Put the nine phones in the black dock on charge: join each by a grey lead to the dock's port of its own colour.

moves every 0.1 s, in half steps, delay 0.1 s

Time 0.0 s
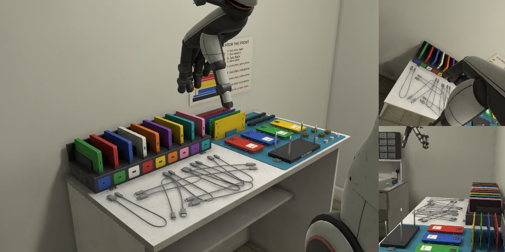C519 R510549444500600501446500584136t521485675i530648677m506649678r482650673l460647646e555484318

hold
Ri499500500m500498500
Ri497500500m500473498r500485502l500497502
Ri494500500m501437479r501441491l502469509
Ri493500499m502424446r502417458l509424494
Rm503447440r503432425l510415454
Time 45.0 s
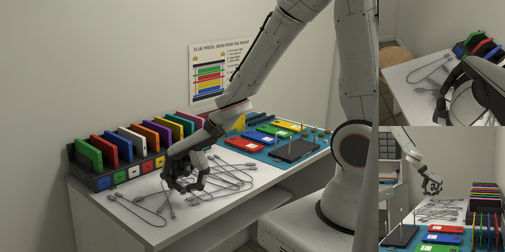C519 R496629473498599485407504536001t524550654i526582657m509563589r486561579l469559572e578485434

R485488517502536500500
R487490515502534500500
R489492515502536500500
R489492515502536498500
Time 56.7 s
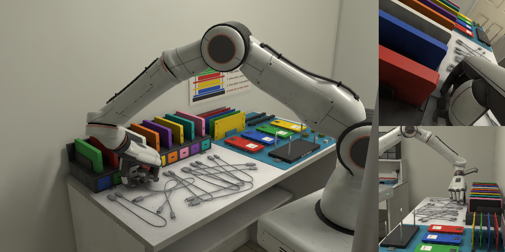C519 R459643508490599510581502559000t524551654i526580655m509561599r486557588l470557580e523525447

R502500498t500499500i500501500m500500503r500500503
Rt500498500i500502500
Rt500497500i500502500r500500501l500500501
Rt500497500i499503500
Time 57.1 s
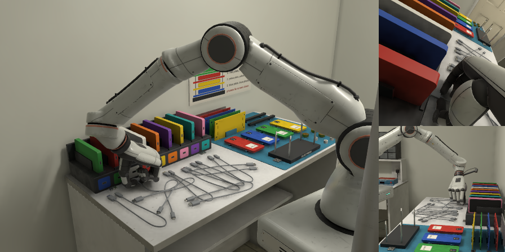C519 R459643508490599510581502559001t524549653i526582655m509561602r486557591l470556581e523525447

Rt500494501i499507501m500500501r500500501l500500501
Rt501493501i499508501m500500502r500500502l501499502
Ri499508502m500500503r500500502
Rt500495502i498506502r500500502l501500502
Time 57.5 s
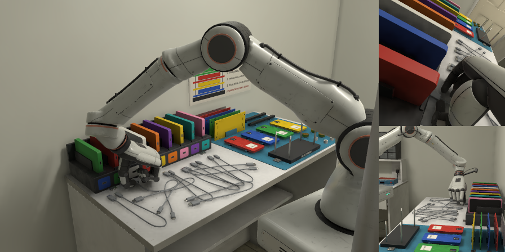C519 R459643508490599510581503559010t525544654i525588655m509561603r486557592l470556583e523525447

R502500500500498500500i499505502l500500501
R498500506502492500500i499504502
R493500509504488502500i499503502
R491500511504488502500t500503500i499500500
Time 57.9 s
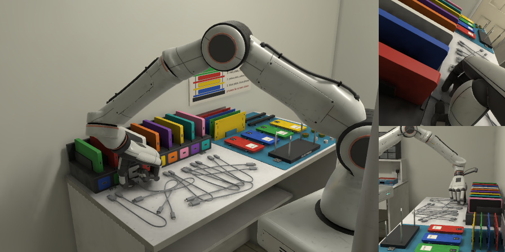C519 R458643509489599510578502562015t524541655i524592656m509561605r486557593l470555584e523524447

R491500511504488502500t501508498i501495498m500500498r500501498l501500498
R495500508t501513496i502490496m500500495r500500496l501501496
Rt501514495i502487495r500500496
Rm500500495r500500496l501501496
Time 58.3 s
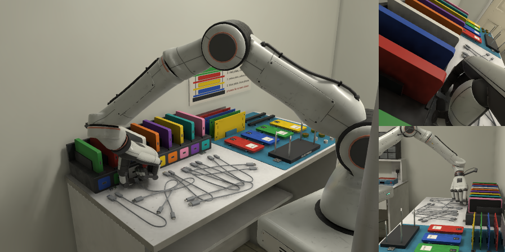C519 R456643511488599511574501567002t525550652i526585654m509561601r486557591l470556581e524524447

Rt500492503i499506503m500500503r500500503l500500503
Rt499493502i499503503m499500506r500500505l500499504
R504502500500508502500t500496501i500500501m500501503r500500502l500499502
R506504500500514502500t500502499i500496499m500501497r500501496l500501497
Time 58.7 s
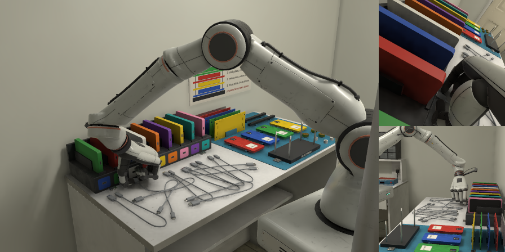C519 R456643511487598512575502567007t524546654i525588656m509561604r486557593l470556584e524524447

R506506500500510500500t500504499m500500495r500500496l501501496
Ri500497500m500500495r500500496l501501496
R502504498t500503500m500500496r500500496l501501497
Ri500497500m500500496r500501496l500501497
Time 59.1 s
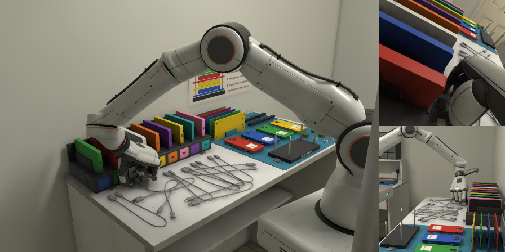C519 R457644512488598513578502562003t525549653i526584655m509562598r486557588l470557579e523525447

Rt500503499m500500496r500501496l500501497
Ri500497499m500500496r500501496l500501497
Rt501504499i501496499m500501496r499501496l500501497
Rm500501497r499501497l500501497
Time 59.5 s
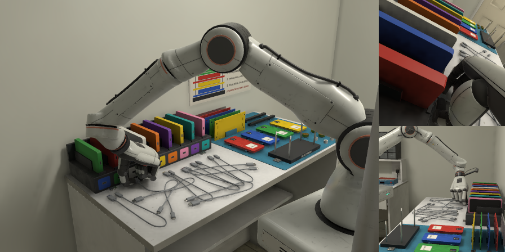C519 R457644512488598513578502562002t525550653i526583655m509562593r486558582l470558575e523525447

Rm500501497r499502498
R504504498
Rt500505499i500495499m500501499r500502499
R506500495t500506499
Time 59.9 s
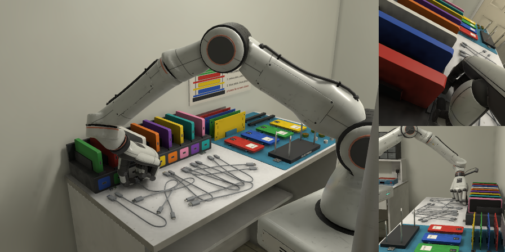C519 R457644512488598513578502562002t525550653i526583655m509563589r486560580l469559572e523525447

R511494491498498500500i501494498
R519484487496492502500t501507498i501493498
R525474488494488502500
R523472490494488502500
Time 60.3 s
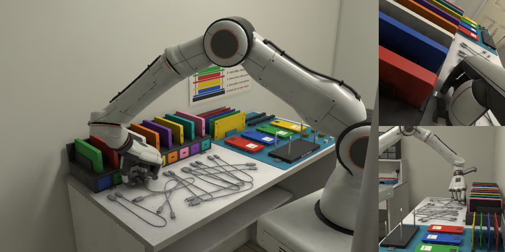C519 R459642510487599510576503565002t524550654i526582656m509564589r486561580l469559572e525522446

R517480493496490502500
R508490497498496500500
R504496498
Rt501504498i501496498
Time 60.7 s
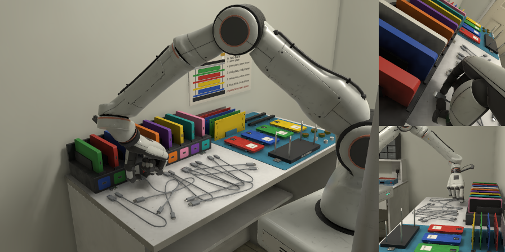C519 R462638508486599507572505569002t525550654i526582656m509564589r486561580l469559572e530516445

Rt500503499i500497499m500500501
Rt501504498i501496498l500500501
R500494502504498500500t501505498
R498490504508498499500t501506498i501495498
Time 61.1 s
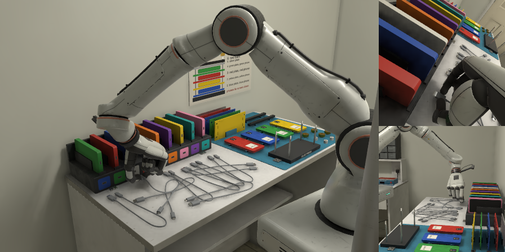C519 R462638508486599507572505569002t525550654i526582656m509564590r486561580l469559573e529516445

R498490504508498499500m500500499l501500500
Rl501500499
R502498502502500500500
hold
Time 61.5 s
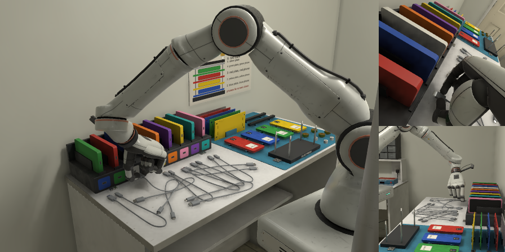C519 R461637509487598511571502570002t525550654i526582656m509564589r486561580l469559572e529516444

hold
hold
R500496504
R495496510500500502500
R491498513
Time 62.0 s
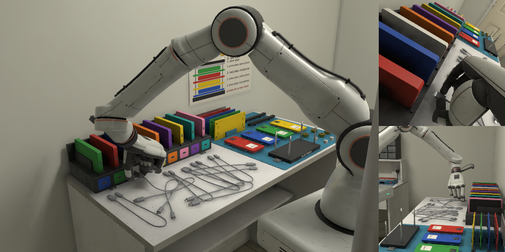C519 R460637510486598512571501570002t525550654i526582656m509564589r486561579l469559572e529516445

R491498511
R493498509
R498498506
R498498506
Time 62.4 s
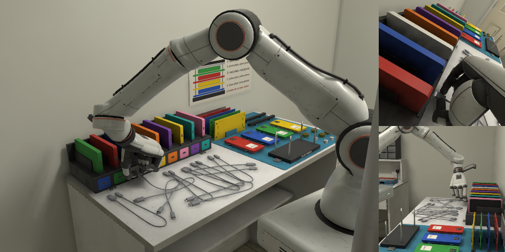C519 R458637513486598512571502570002t525550654i526582656m509564589r486561579l469559572e528518446

R498496504
hold
R500498502i501494497
Rt501507497i501493496
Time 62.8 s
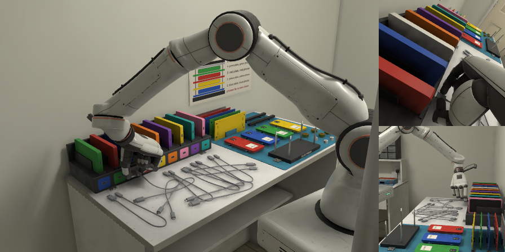C519 R458637513486598512571502570002t524550654i526582656m509564589r486561579l469559572e527519446

Rt501508497i501492496
Rt502510496i502490495
R498498504t502511495i502489495
R493498507498500502500t502512495
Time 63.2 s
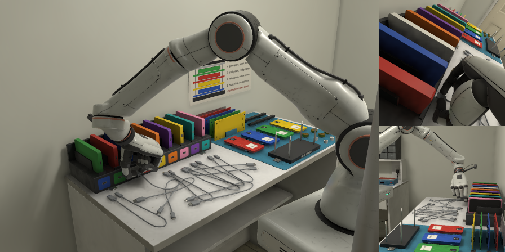C519 R457637513486598512571502570001t524550654i526582656m509564589r486561579l469559572e527519446

Ri502489494
hold
R498498504
hold
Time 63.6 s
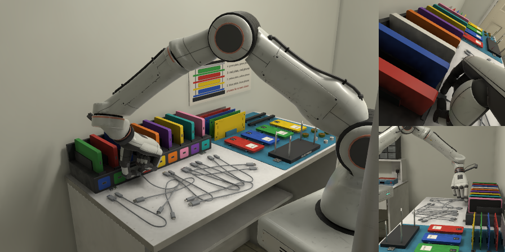C519 R457637514485598511572503570001t523551654i526582656m509564589r486561579l469559572e527519447

Rt504514493i503486492m500500501l500500501
R494498505500502500500t505523488i505478486r500500501
R491498507t506528485i506474483
R489498509500502500500i506473483r499500500l501500500
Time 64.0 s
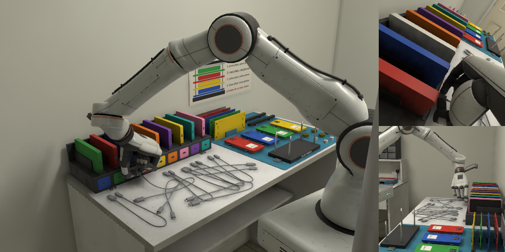C519 R456637514486598511572503569001t524551654i526582656m509564590r486561580l468559573e527520447

R491498509m500500499
R491498509t506528484
R489498511502500500500r500501499
R487498513
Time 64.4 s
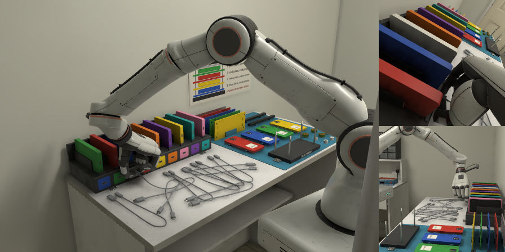C519 R456637515486598511574503568001t523551654i526583657m509564589r485561580l469559573e526521448

R485498515
hold
R502500500500500500500
R502498500
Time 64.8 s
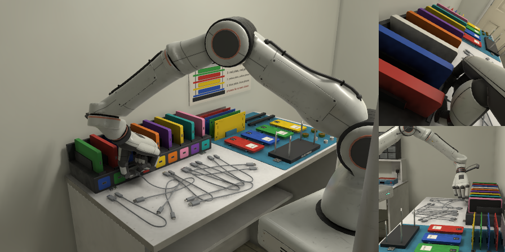C519 R455637515486598512574502567001t521551654i525583657m509564589r486561580l469559573e525522448

hold
Rt506528484
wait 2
R500498500500498502500t504521489i504479488
R502498498t501508497i501492497
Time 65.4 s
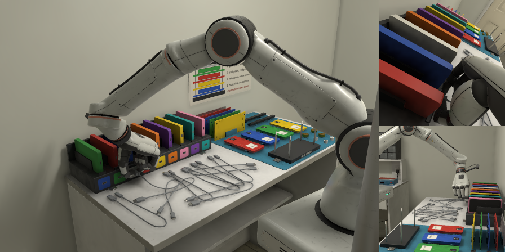C519 R456637515486598512574502567001t523551654i526583657m509564589r486561580l469559573e526522448

Rt499499500i499500500
Rt499498500i498501500
R502500498t500497500i499502500
R504498496i500502500
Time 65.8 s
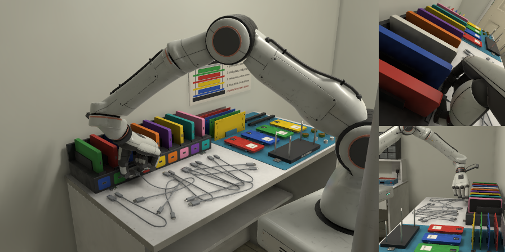C519 R456637515485598512574503568003t522550654i525584657m509564589r486561580l469559573e526521447

R506496495t500494500i499506499m500499503r500499502l500499502
R509490493t501489501i499512499m500499508r500500505l500500504
R513480489t500485502i498514499m500497510r500499506l500499505
R518468481500500498500t501488500i499511500m500499510r500499504l502497507
